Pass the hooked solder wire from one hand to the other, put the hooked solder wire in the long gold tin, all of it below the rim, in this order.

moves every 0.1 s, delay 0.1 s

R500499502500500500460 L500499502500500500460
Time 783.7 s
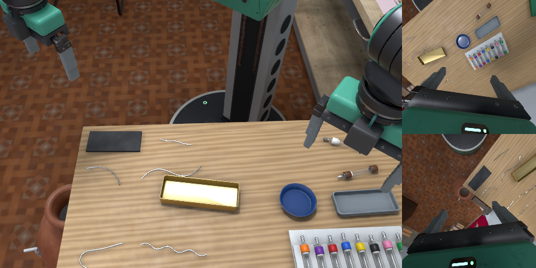C554 R431623381500600501579501438110e394579465 L556614320499600500579501439110e634557371

R500500501500501500460 L502502503500500500460
R501500500501504499460 L506508505500500500460
R502502498501508498462 L514518509500500500460
R503503496502511498500 L522529514500500500460
R505503495503514497500 L527537517500500500472
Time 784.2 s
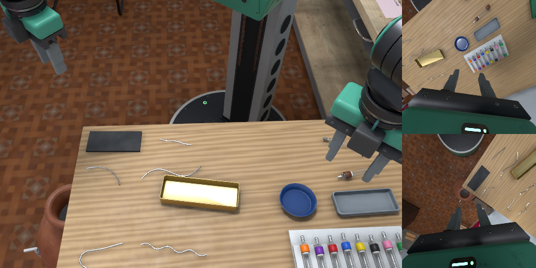C554 R432624380503600504570501429036e395579464 L563624324499600500579501439020e641565372

R505503495503515497500 L529540518
R504504496502514497500 L524536516e525573505
R502503497501511497500 L517527513e513584500
R501502498501508498500 L512521511e503586501
R501502498501507498500 L513519511e499568506
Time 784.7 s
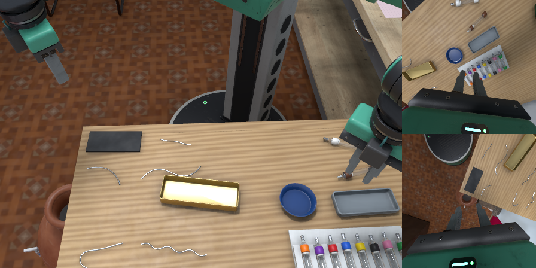C554 R434626377508600506554501416036e396581461 L572639330499600500579501439020e651608374

R503502497501509497500 L517523512e500555513
R504502496501513497500 L522530514e502555522
R504504495502515496500 L518533514500499499500
R504504494502516496500 L504528510500498499500
R504504495501515496500 L488519504500497499500
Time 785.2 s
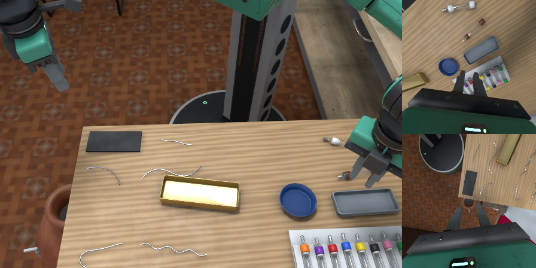C554 R436628374515599507533501406036e398583458 L579654335499600500580501440020e651633384

R503503496500512496500 L476510499499497499500
R502503497500510496500 L471504496499497500500
R502502497500510497500 L470502496500496500500
R503502498500510498500 L472501496500496500500
R503501498500509498500 L473500495500496501500e472522481
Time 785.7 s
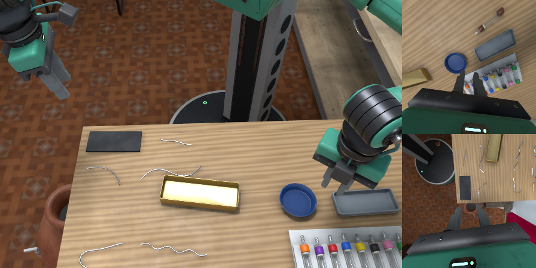C554 R438630371522597503513501401036e397585458 L565658333501600500584499446020e646623373

R503502498500508497500 L471500495500497501500
R503502496500510497500 L465501494500497501500e460529479
R503503495500513496500 L455501493499496500500e452527476
R503504495499515495500 L449501492499495500500
R503505495499516495500 L446501491500494500500e443522478
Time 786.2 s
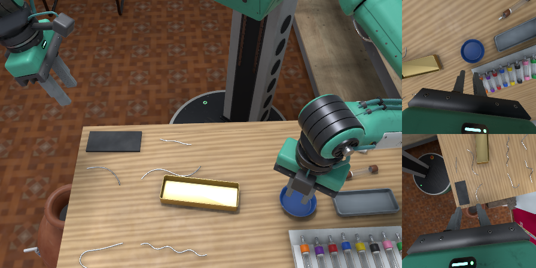C554 R440632368528596498492501400036e397587459 L544659328500600500588500452020e623639361

R504504495499516495500 L446502491500494501500e446512479
R505503495499516495500 L448502491499495501500e449505481
R505503495498516496500 L449502491499495500500e449503484
R505503494498516496500 L448501491499494500500e447502487
R505504494498516496500 L447502491499494501500e447502491
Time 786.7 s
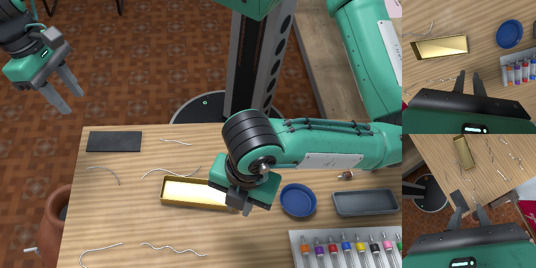C554 R442635365534593487463500407036e395590461 L516660322501600500592499461020e595643352

R505505495498516495500 L447503491499494501500
R504504495497516496500 L447503491500495501500
R504504495497516496500 L448502491500495501500
R505503494497516496500e498501504 L448502491499494501500e451487496
R505504494496516496500 L448503490499494500500e456474493
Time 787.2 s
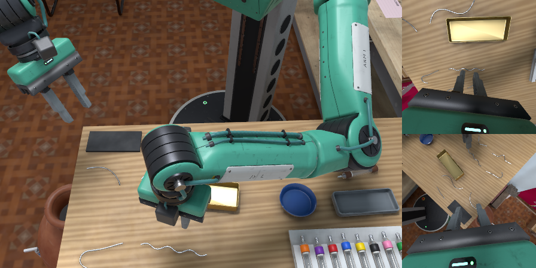C554 R444638361534590473437501423036e393591463 L487662317501600501596500471020e568640349

R505503494496516497500 L449503490499494501500e457470494
R505504495497516497500 L449502489499494501500e452474500
R505503495496515497500 L449502489499495501500e445481508
R505503494496515497500 L448502489499495501500e441481514
R505503494496515498500 L451503491500495501500e442479518
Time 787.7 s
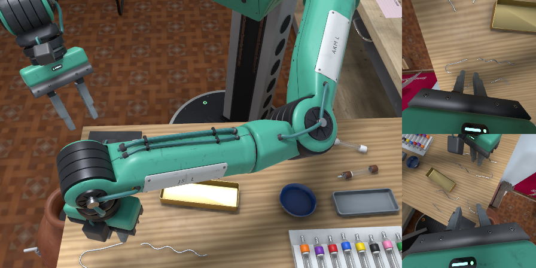C554 R447640357529586457417500444036e392591465 L459663310501600500598499481020e541627350

R505503495496514498500 L456502491500495501500
R504502497497511499500 L467502493499496501500
R503501499498507499500 L479501496499497501500
R502500499 L490501498
hold
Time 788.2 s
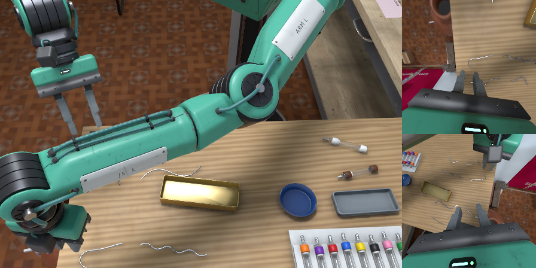C554 R448642355523583449409500459036e392590465 L442664307501600500599499487020e521617358

L501501500
hold
hold
hold
L502499502
R502499502 L503499503
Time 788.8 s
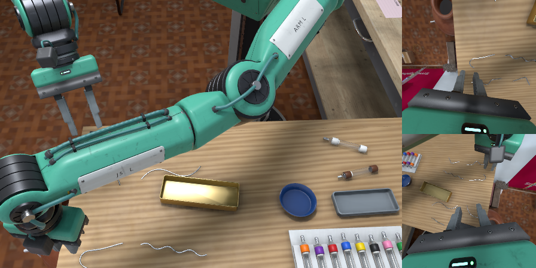C554 R448642355523583449409500459036e392590465 L442664307500600500599500487020e521617358

R502498502 L504499503
R501498502500501500500
hold
hold
L501503502
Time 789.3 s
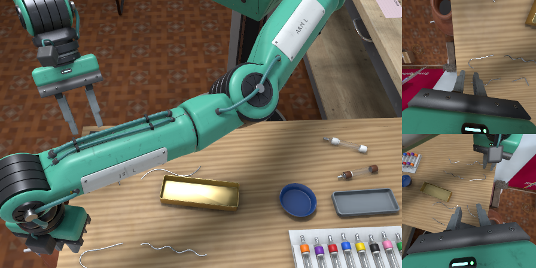C554 R448641355523583449408500460036e392590465 L443664307500600500599500487020e522618357

L501508502
L501518503500499500500
L501525503500498500500
L502528503
L502527503499499501500
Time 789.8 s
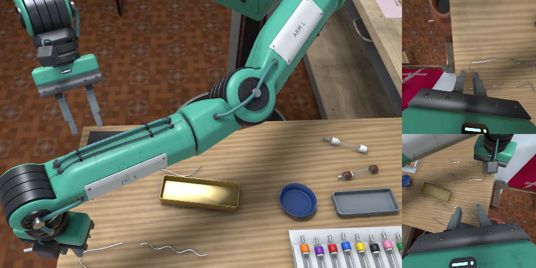C554 R448641355523583449408500460036e392590465 L443675308501600501599499489020e521623359

L502524503499499501500
L503519502500499500500
L502511501
L501505502
L501501502
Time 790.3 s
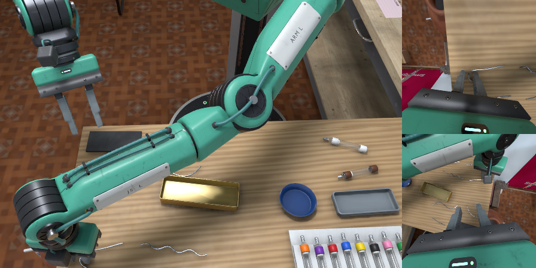C554 R448641355523583449408500460036e392590465 L443684308500600500599500490019e521627360

hold
hold
L501501502500500500496
L501500502
L502500502500500500496
hold
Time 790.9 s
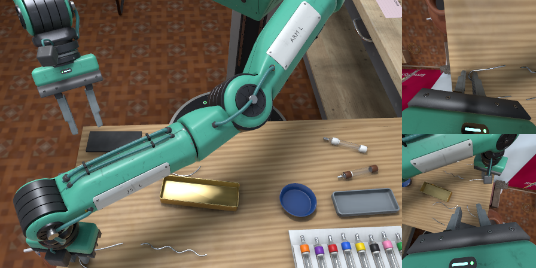C554 R448641355523583449408500460036e392590465 L443684308500600500599500490011e521627360

hold
L502500502500500500497
hold
L502500501500500500497
hold
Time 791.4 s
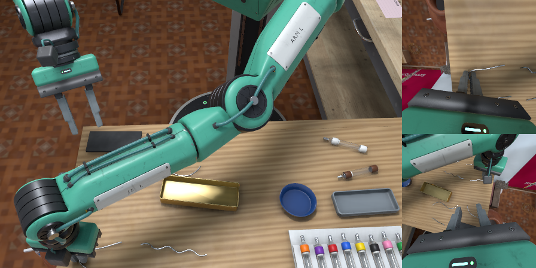C554 R448641355523583449408500460036e392590465 L443684308500600500599500490004e521627360

hold
hold
L501499501
R502500500 L501495501499500499506
R502501499 L502487502
R503502497 L502475502500499500500
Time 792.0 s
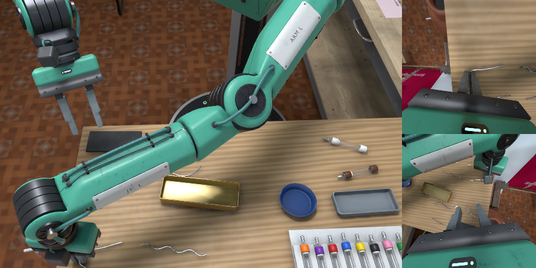C554 R448642355523583449408500460036e392590465 L443682308501600500599499490005e522626360

R505502496 L502465502
R506503495 L504459502500496500500e502482494
R505503495 L507459503500491500500e506483492
R505504494 L511466504501487501500
R506504494 L512474504501484501500
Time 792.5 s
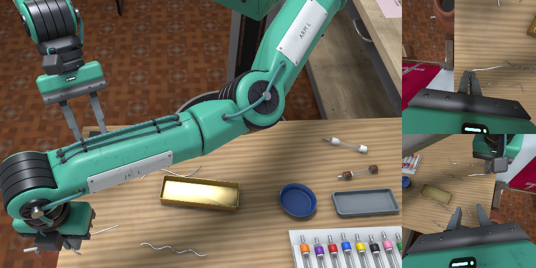C554 R451644352523583449408500460036e394591461 L445663309500600500600500502005e527621355

R506504494 L513485504500483500500
R505503495500501500500 L513492505500482500500
R505503495 L514497505500482500500
R505503495 L513498504500482500500
R505503494 L514499504500482500500
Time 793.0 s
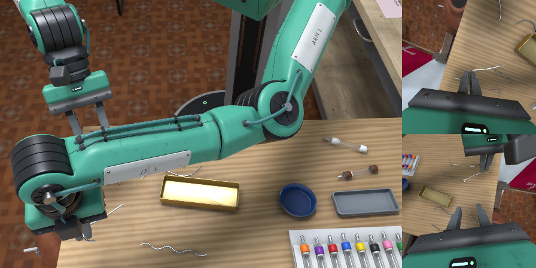C554 R453646348522583449408500460036e397592458 L452658311500600500594500535005e534624352

R505503494 L513499504500483500500
R506504495 L513500504501483500500
R506504495499501500500 L513500505501482500500
R505503495 L513499505500482500500
R505503495 L514499505500483500500
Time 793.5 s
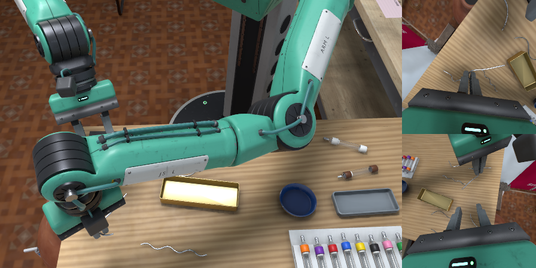C554 R456649344522583448408500461036e399594454 L460659312500600500575500566005e540630351

R505503495 L513498504500483500500e510503497
R505504495 L513499504500482500500e512501496
R505503495 L513499504500482500500e514498495
R505503494500501500500 L513500505500482500500e514497494
R505503494 L513498504500483500500e515495494
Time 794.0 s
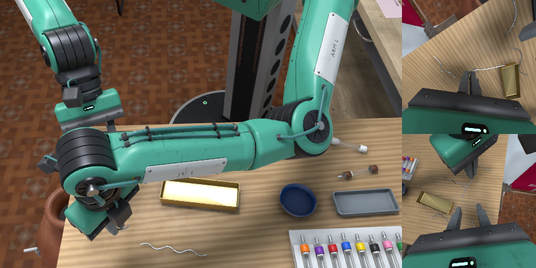C554 R459651341522583448408500462036e402595451 L466659314500600500553500585005e549631349

R505504495 L513499504500483500500e514494494
R504503496 L511499504500485500500e513494495
R504502497 L510499504500487500500e509498497
R502501498 L507498503500491500500e504500499
R501500500 L504499502501494500500
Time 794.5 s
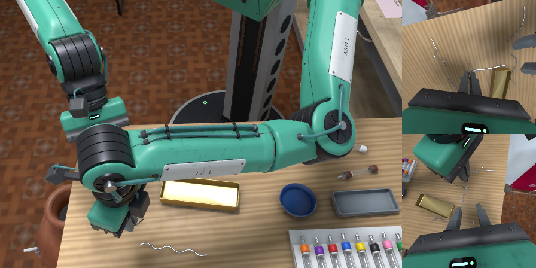C554 R461653338521583448407500462036e405596448 L471658315500600500529500596005e556629346

R501500501
hold
R500499501
L500498502499500500500
hold
